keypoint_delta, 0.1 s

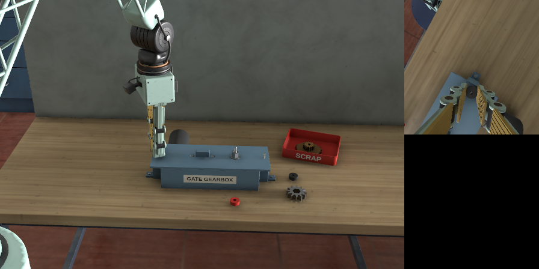R -126 781 1287, 0 100 0, -34 0 94, 24. Base. Camera 884, 0 50 87, 100 -1 0

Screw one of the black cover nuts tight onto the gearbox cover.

R501501499484500508515499495 B500500500
